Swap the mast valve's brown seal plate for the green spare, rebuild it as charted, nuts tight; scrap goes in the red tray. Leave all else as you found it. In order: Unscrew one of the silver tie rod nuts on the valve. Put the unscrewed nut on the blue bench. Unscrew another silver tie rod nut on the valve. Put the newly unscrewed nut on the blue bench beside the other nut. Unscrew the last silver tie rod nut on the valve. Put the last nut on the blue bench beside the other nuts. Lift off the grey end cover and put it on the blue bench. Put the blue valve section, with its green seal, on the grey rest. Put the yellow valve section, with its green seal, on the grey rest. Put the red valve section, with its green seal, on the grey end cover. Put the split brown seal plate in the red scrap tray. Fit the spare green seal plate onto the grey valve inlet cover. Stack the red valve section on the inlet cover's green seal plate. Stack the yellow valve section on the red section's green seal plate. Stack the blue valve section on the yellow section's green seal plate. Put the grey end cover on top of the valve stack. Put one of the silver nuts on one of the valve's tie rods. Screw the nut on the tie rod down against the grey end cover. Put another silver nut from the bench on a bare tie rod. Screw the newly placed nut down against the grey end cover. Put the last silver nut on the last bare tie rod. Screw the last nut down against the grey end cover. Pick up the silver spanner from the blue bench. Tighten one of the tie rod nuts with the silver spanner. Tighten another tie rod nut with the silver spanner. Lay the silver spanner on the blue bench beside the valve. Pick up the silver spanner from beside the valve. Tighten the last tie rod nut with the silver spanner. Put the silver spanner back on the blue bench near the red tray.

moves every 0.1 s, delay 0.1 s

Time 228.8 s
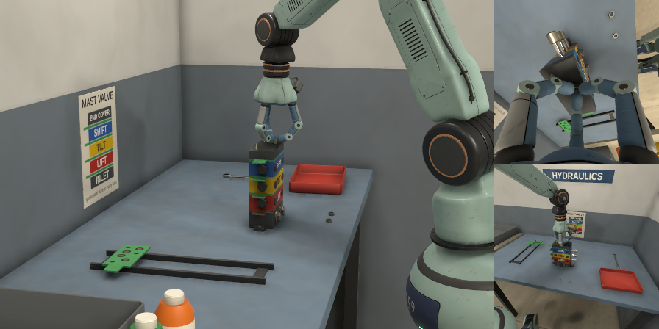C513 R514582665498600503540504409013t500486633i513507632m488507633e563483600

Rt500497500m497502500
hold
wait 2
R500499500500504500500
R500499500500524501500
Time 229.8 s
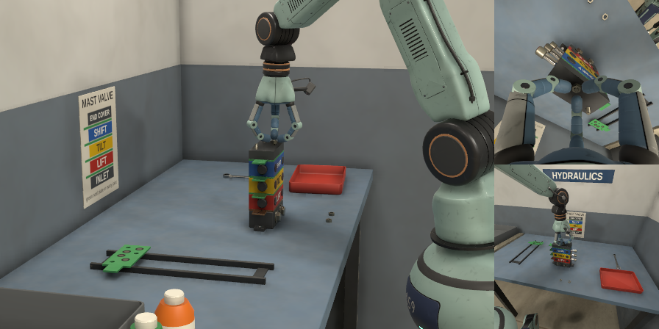C513 R514582665498600504473503404019t500483633i515509633m485509633e564483600

R500500500499556502500
R500500500499556502500
R500500500499557502500
R500500500498558503500
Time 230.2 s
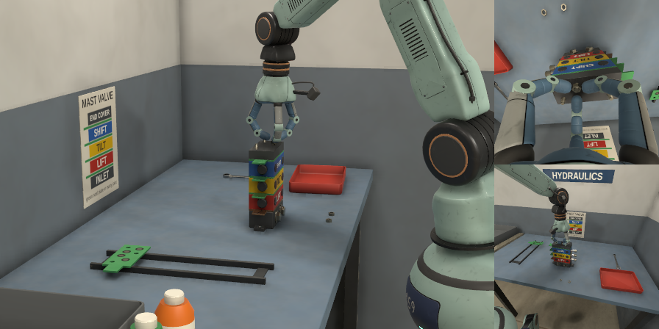C513 R514582665498600504409500459019t500483633i515509633m485509633e563483600

R500500500499556503500
R500500500499558502500
R500500500499557502500
R500500500498558502500
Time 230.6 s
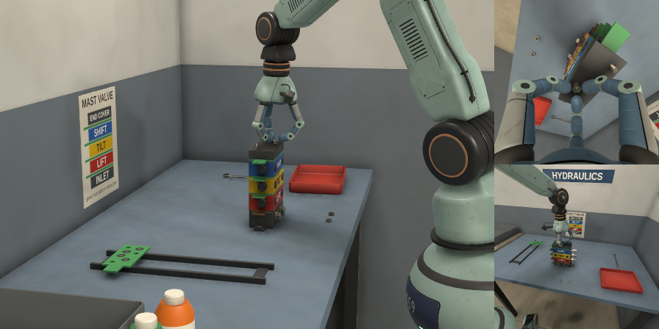C513 R514582665498600504410496544019t500483633i515509633m485509633e564483600

R500500500498556502500
R500500500499556502500
R500500500499557502500
R500500500499558502500
